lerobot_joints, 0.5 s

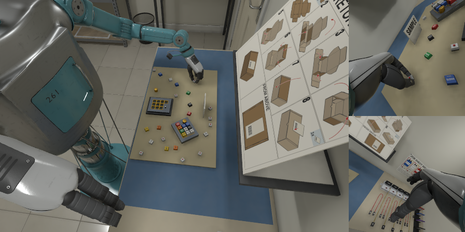R joints 126 54 -80 97 -92 97 -137, 472 -287 529, 0 0 -100, 100 0 0, 96, tips 15 -12 123, 21 106 124, 4 106 125. L joints 10 45 -2 81 65 -56 -34, 461 444 25, 0 0 -100, -92 38 0, 3, tips 15 -34 125, 16 -60 126, 6 -43 74. Torso joints 405. Base. Camera 628 -307 818, -20 52 -83, 95 32 -3
{"right_j1.pos": 125.7, "right_j2.pos": 54.2, "right_j3.pos": -79.8, "right_j4.pos": 97.1, "right_j5.pos": -92.0, "right_j6.pos": 96.6, "right_j7.pos": -137.4, "right_grip.pos": 100, "right_thumb_x.pos": 15.0, "right_thumb_y.pos": -12.0, "right_thumb_z.pos": 123.1, "right_index_x.pos": 21.2, "right_index_y.pos": 105.6, "right_index_z.pos": 124.3, "right_middle_x.pos": 4.0, "right_middle_y.pos": 106.3, "right_middle_z.pos": 125.3, "left_j1.pos": 9.9, "left_j2.pos": 45.2, "left_j3.pos": -2.0, "left_j4.pos": 81.0, "left_j5.pos": 64.8, "left_j6.pos": -56.2, "left_j7.pos": -33.7, "left_grip.pos": 3, "left_thumb_x.pos": 15.4, "left_thumb_y.pos": -34.2, "left_thumb_z.pos": 125.1, "left_index_x.pos": 15.9, "left_index_y.pos": -60.2, "left_index_z.pos": 126.1, "left_middle_x.pos": 6.1, "left_middle_y.pos": -43.3, "left_middle_z.pos": 74.0, "t1.pos": 404.8, "forward.pos": 0.0, "left.pos": 0.0, "turn_left.pos": 0.0}

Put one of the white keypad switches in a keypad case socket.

{"right_j1.pos": 125.7, "right_j2.pos": 54.2, "right_j3.pos": -79.7, "right_j4.pos": 97.2, "right_j5.pos": -91.9, "right_j6.pos": 96.7, "right_j7.pos": -137.4, "right_grip.pos": 100, "right_thumb_x.pos": 15.0, "right_thumb_y.pos": -12.0, "right_thumb_z.pos": 123.1, "right_index_x.pos": 21.2, "right_index_y.pos": 105.6, "right_index_z.pos": 124.3, "right_middle_x.pos": 4.0, "right_middle_y.pos": 106.3, "right_middle_z.pos": 125.3, "left_j1.pos": 5.6, "left_j2.pos": 45.5, "left_j3.pos": 0.5, "left_j4.pos": 90.9, "left_j5.pos": 58.7, "left_j6.pos": -58.0, "left_j7.pos": -22.2, "left_grip.pos": 0, "left_thumb_x.pos": 15.4, "left_thumb_y.pos": -43.7, "left_thumb_z.pos": 122.5, "left_index_x.pos": 16.8, "left_index_y.pos": -52.0, "left_index_z.pos": 123.0, "left_middle_x.pos": 6.1, "left_middle_y.pos": -43.6, "left_middle_z.pos": 68.5, "t1.pos": 404.7, "forward.pos": 0.0, "left.pos": 0.0, "turn_left.pos": 0.0}
